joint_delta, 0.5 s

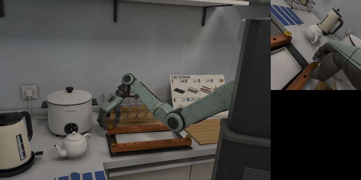R joints -63 42 76 36 -102 -61, 261 623 71, 0 0 -100, -72 70 0, 36, tips 20 28 148, 30 84 150, 8 83 150, -13 48 80. Torso joints 544. Base. Camera -761 240 619, 93 23 -30, 25 -97 5

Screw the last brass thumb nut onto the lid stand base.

R500500500499500501481t500511500i500489500m500489500r500500500 B500500500
